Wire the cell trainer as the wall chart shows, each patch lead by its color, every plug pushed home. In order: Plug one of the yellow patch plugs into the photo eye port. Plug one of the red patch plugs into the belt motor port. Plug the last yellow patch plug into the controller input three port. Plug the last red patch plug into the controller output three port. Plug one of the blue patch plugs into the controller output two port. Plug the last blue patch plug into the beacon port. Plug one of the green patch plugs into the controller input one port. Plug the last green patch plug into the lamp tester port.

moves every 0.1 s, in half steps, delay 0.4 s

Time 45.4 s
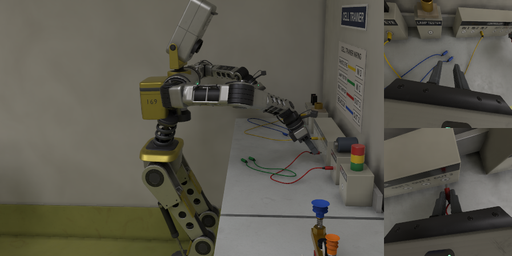C516 R612639630556583491485500401012e533569587 L589614741563570466453500412027e506575813

R518500499
R520500497
R520500497
R511500498
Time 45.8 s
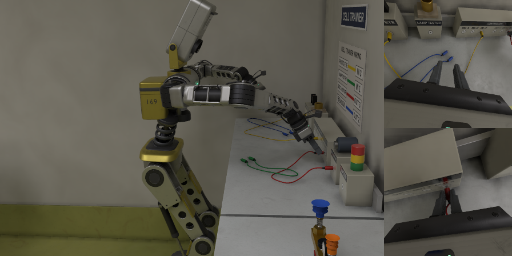C516 R616639630555583491485500401012e534569589 L589614741563569466453500412027e506575813

R503500500
R497500500
R494500501
hold
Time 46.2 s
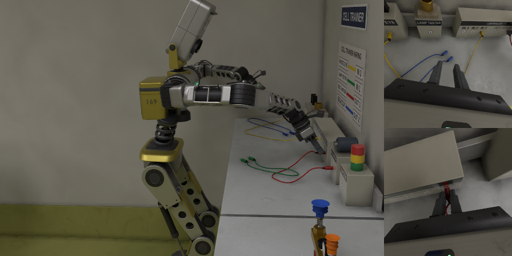C516 R617639629555583491485500401012e535570590 L589614741563569466453500412027e506575813

hold
R496500502500500500516
hold
hold
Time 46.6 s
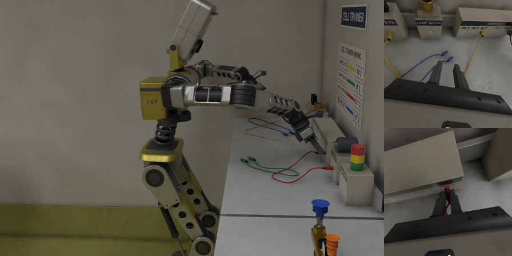C516 R617639629556582491485500401012e535570590 L589614741563570466453500412027e506575813

hold
R498496499 L502502501500502500500
R493478500e497478498 L505510496502510501500
R486460499500498500500e490468490 L510522493502518504500
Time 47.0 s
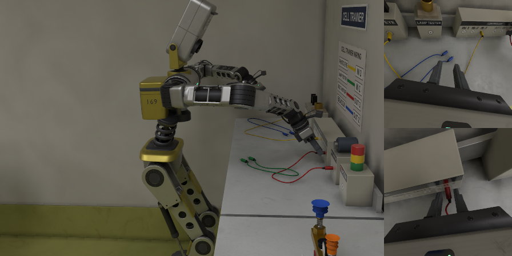C516 R617639630556582492485500401028e535570589 L589614741563570466453500412027e506575813

R470450487500496500500e472472467 L516532489504526505500
R452450474500494500500e458474452 L520540487505532506500
R438462456500492497500e439480435 L521542485505534506500
R430478443500488497500e422488424 L521544488505536506500
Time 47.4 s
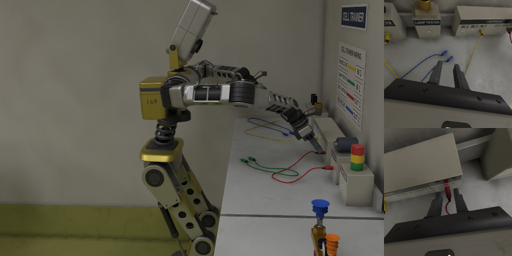C516 R616636630556582492485500401028e534568589 L590616741561570463448500414027e506576813

R425484437501486496500e412496427 L521544488506536505500
R426484435501486496500 L520542487506536505500
R425486437500488497500 L521542488508536503500
R425486437500488497500 L520540490508532503500
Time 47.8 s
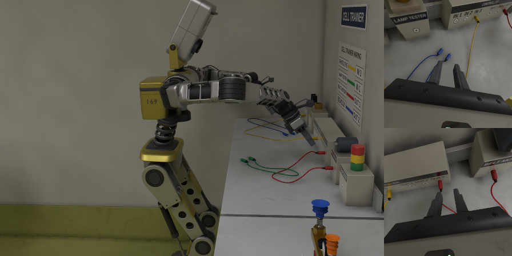C516 R604627623558581494490500400028e525562579 L594625738547574453430500429027e512582811

R425484437501486496500 L515530494506524502500
R425484437501486496500 L509520494504518501500
R425484437498486496500 L504510498
R426486435500486497500
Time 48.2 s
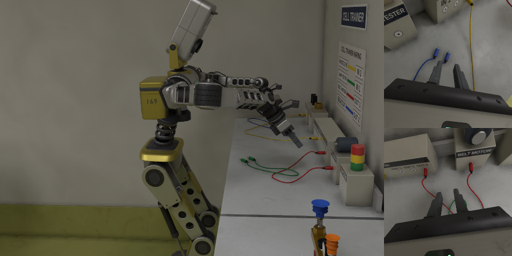C516 R588623609561579500500500400028e504563564 L599634735531578446413500450027e521591806

R426486435501488496500
R426484438501488496500e385556517
R428484439500488497500e397556525
R433486446500488497500e413550530
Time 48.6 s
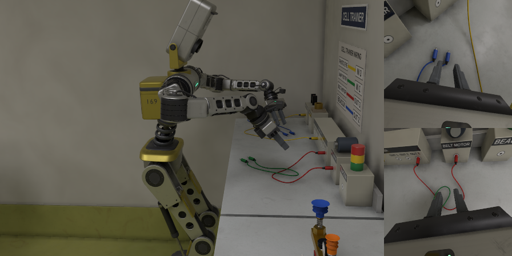C516 R572620595563577507511500401028e477570557 L600638734524580445408500460027e525595802

R448490456501490498500
R465494469500492500500
R485498484
R496500495500500500500
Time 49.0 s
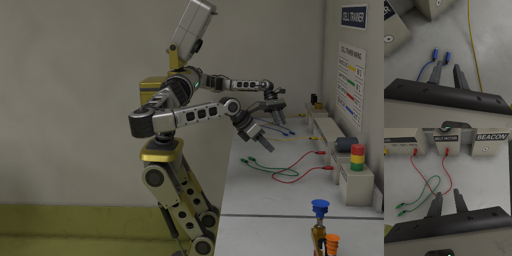C516 R555616582565575513519500402028e452581560 L600638734524580445408500460027e525595802

hold
hold
L505512486
L512526474e520512483
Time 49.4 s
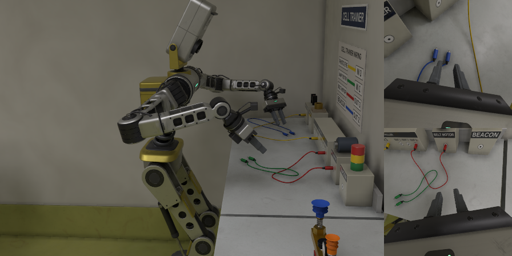C516 R549615577565574516524500403028e443586564 L600638735525580445409500460027e525595802

L515536466
L515540469500502500500
L511538476
L506530485500500500500
L502516494
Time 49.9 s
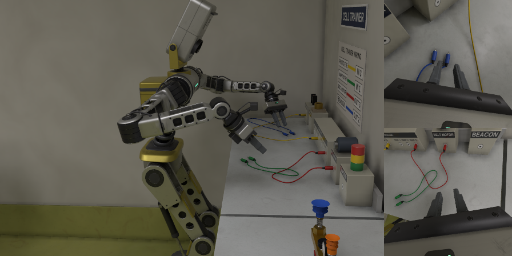C516 R549615577565574516524500403028e442586564 L602640732524580445409500460027e527597801

L500506500
L500500500
hold
L500500500500500500472
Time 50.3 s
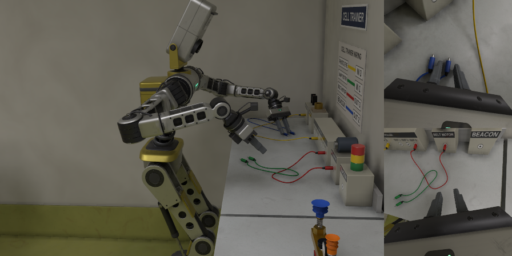C516 R549615577565574516524500403028e442586564 L604648726524580445408500460027e531601796

hold
hold
hold
L500496500
L501476498
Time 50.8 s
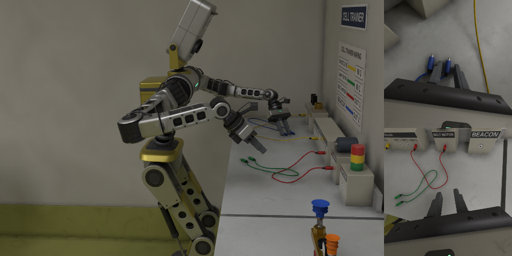C516 R549615577565574516524500403028e442586564 L604649726524580445408500460023e531601796

L500454493500498500500
L497444473499492502500
L496448448499484504500
L493468418498476506500
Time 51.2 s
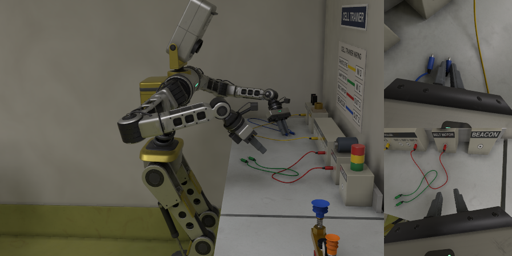C516 R549615577565574516524500403028e442586564 L604648726524580445408500460012e531601796

L492486400495470506500
L491496394494466508500
L491498394494466508500
L491496391494466505500
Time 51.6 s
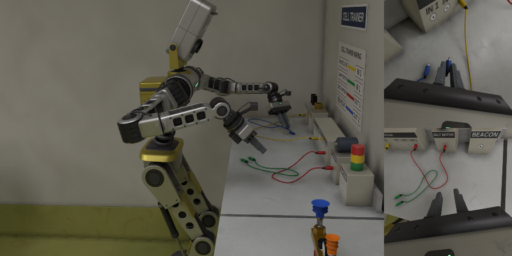C516 R549615577565574516524500403028e442586564 L604637718527580447412498452012e533599795

L490496393494466505500
L491496394494466505500
L491498394494466505500
L490498393492466504500
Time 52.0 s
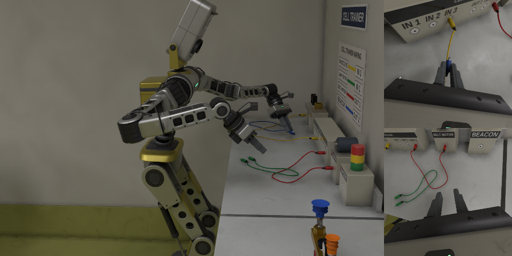C516 R549615577565574516524500403028e442586564 L602636695535580451426491433012e542603784

L491498394492466504500
L495498396492466504500
L501500401490466503500
L519508420490466503500e503490405
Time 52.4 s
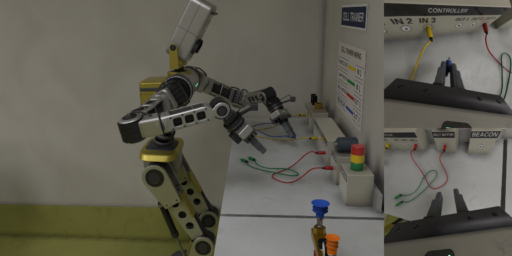C516 R549615577565574516524500403028e442586564 L600635672544579457446485417012e551609764

L538516441492468501500e508474429
L547518467494476501500e511468456
L542516487494484501500e511472478
L527510497
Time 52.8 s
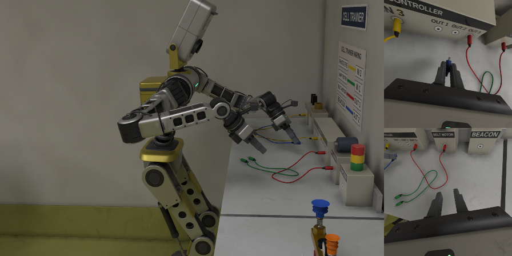C516 R549615577565574516524500403028e442586564 L599635650551578465469478407012e553611739

hold
L500500503500498500500
hold
hold
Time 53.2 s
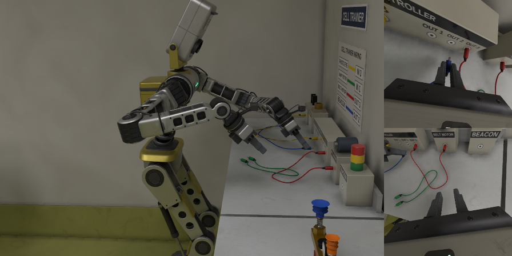C516 R549615577565574516524500403028e442586564 L608639643556577470485474405012e555605728

L507500498
L515502496
L522500497
L525500496
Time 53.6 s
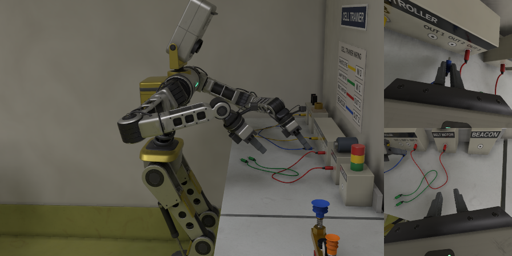C516 R549615577565574516524500403028e442586564 L609639643557577471486474405012e555605728

L525498496
L522500497
L520500497
L520500497
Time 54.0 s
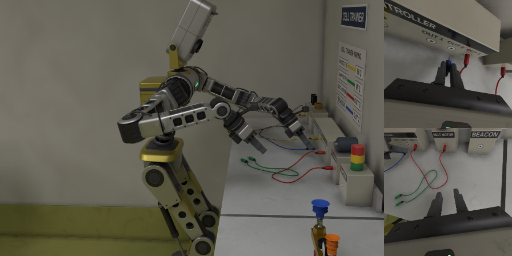C516 R549615577565574516524500403028e442586564 L612639643556577471486474404012e556604726

L517498497
L517500497
L520500497500500497500
L521500498
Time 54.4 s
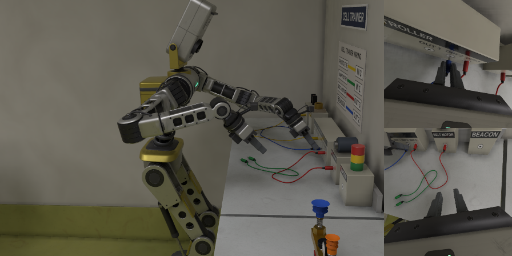C516 R549615577565574516524500403028e442586564 L617639642556577471486474404012e556602724

L517500497
hold
L504500501
L497500500
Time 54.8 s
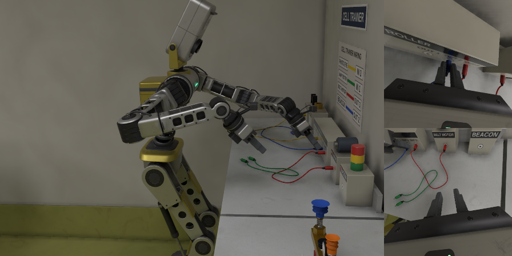C516 R549615577565574516524500403028e442586564 L619639642556578471486474404012e556601722

L496500502
hold
hold
L497500500500500500516
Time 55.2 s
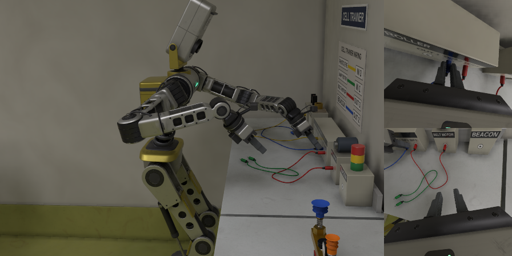C516 R549615577565574516524500403028e442586564 L619639642556577471486474405012e556601722

hold
hold
hold
L497496500
L493478502
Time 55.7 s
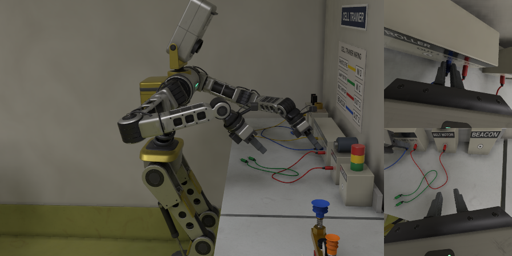C516 R549615577565574516524500403028e442586564 L619639642557577470485474405022e556601722

L488458509502504501500
L484454535503512500500
L482460561504520498500
L477480585507528498500
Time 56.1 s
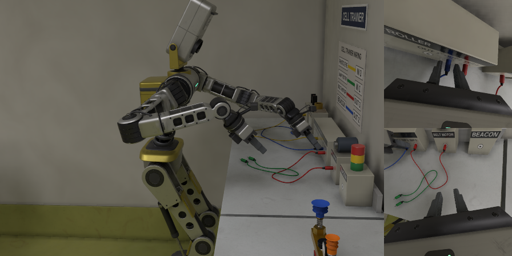C516 R549615577565574516524500403028e442586564 L618638642557577470486474405028e556601723

L471496596507534498500
L479504602507536498500
L491506603507536498500
L505506604507536498500
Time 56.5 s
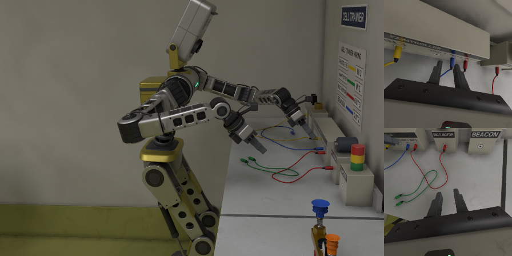C516 R549615577565574516524500403028e442586564 L615629651554577466475476406028e558600733

L513506604507538498500
L514504602506538495500
L511504603505536494500
L504504605505536494500
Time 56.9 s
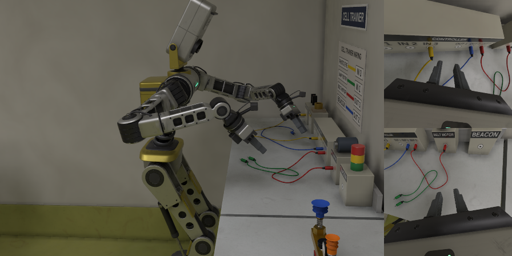C516 R549615577565574516524500403028e442586564 L611630673546578457451482415028e556601758

L499506606505538494500
L497506605505538494500
L497504605505538494500
L497506602503538492500
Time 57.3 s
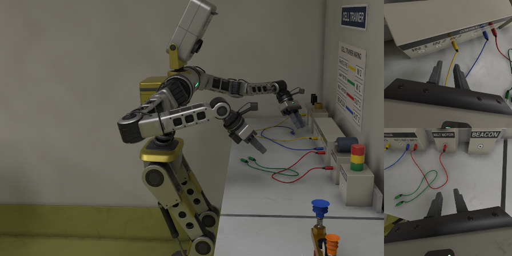C516 R549615577565574516524500403028e442586564 L614631696536578449429488431028e550598777

L496510599503538492500
L496518589503536492500
L495524574502534494500
L495524554502526494500
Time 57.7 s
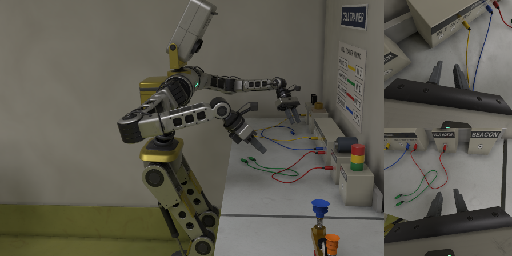C516 R549615577565574516524500403028e442586564 L613632719525578443412494453028e541596789

L496520532501518496500
L498510516
hold
L500500500
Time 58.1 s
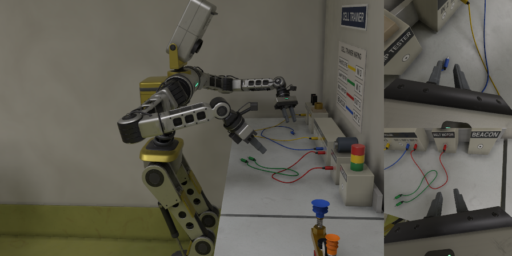C516 R549615577565574516524500403028e442586564 L613636737513578439403499477028e537595794

hold
L501504498
L504514485500502500500
L504524471
L507534463
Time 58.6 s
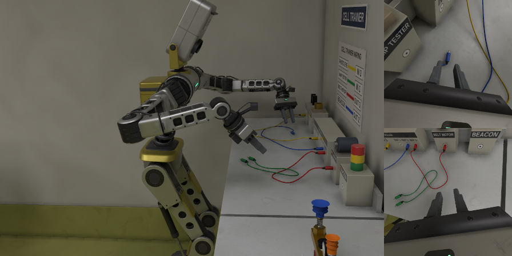C516 R549615577565574516524500403028e442586564 L612637740511578438402500483028e537596794

L507540463
L505538474
L502530484
L500516493
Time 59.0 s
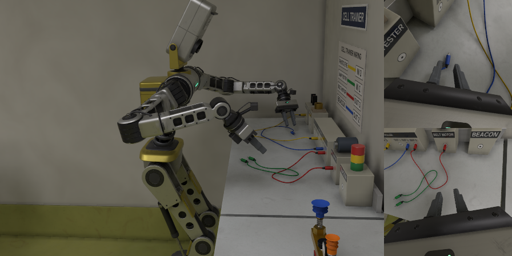C516 R549615577565574516524500403028e442586564 L613641736511578438401500483028e538597792

L501506498
hold
L500500500
L500500500500500500472
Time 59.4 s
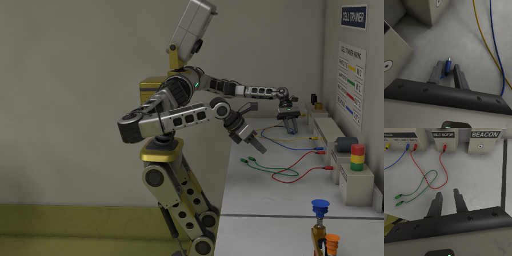C516 R549615577565574516524500403028e442586564 L614648730511578438401500483028e540601788

hold
hold
hold
L500496500
L500478500
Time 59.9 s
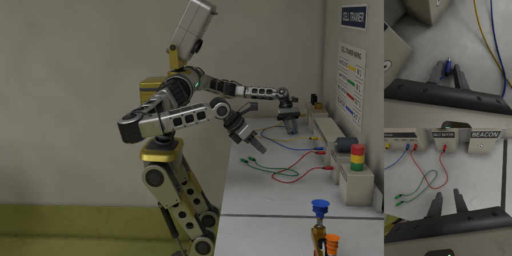C516 R549615577565574516524500403028e442586564 L614649730511578438401500483021e540601788

L500456500500498500500
L497442498500490500500
L492442497500480500500
L491460498500472500500
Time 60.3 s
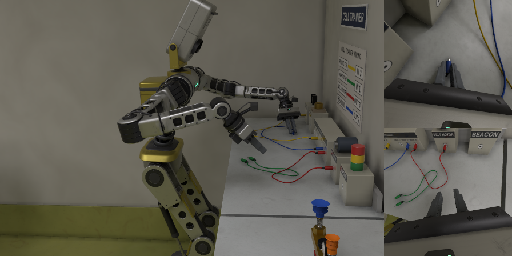C516 R549615577565574516524500403028e442586564 L614648730511578438401500483012e540601788

L490478497500466500500
L490490497500464500500
L488492496499464502500
L488492496499464502500
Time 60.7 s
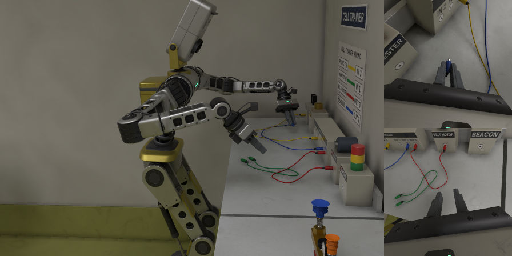C516 R549615577565574516524500403028e442586564 L613636730517578440404500473012e538597792

L487492498500462500500
L488490499500462500500
L488490499500464500500
L487492498499464502500
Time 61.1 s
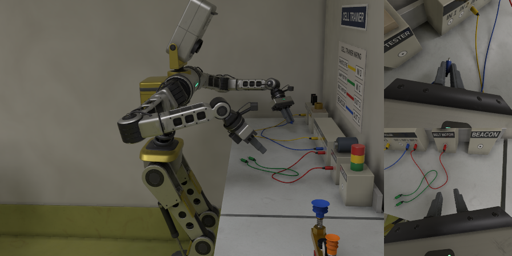C516 R549615577565574516524500403028e442586564 L611634729532578446414500448012e533594798

L486492499499462502500
L487492500500462500500
L487492500502462501500e504500498
L487490498500462500500e510500493
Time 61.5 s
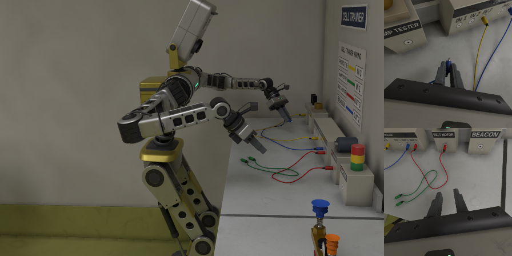C516 R549615577565574516524500403028e442586564 L608632729546578457432500427012e529592801

L487490498500462500500
L486492499499464502500
L484490501500464500500
L484490501500462500500
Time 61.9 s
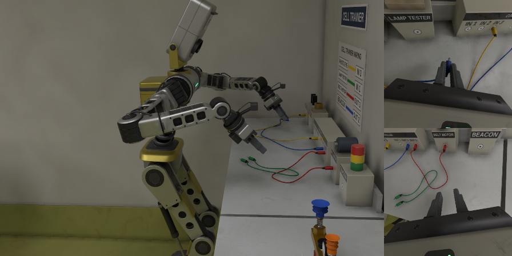C516 R549615577565574516524500403028e442586564 L605630729556578472455500411012e529592801

L486490499500462500500
L484490501500462500500
L482492501500464500500
L483492500500464500500
